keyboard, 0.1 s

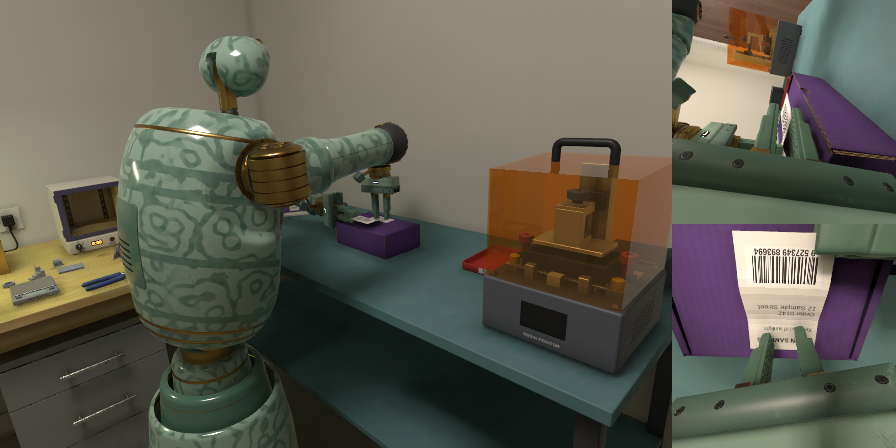R 116 353 1262, 1 100 -1, -79 1 61, 26. L 26 343 1231, 61 7 -79, -4 100 6, 14. Base. Camera 435, -2 28 96, 100 7 0

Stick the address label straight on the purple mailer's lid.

L> r2
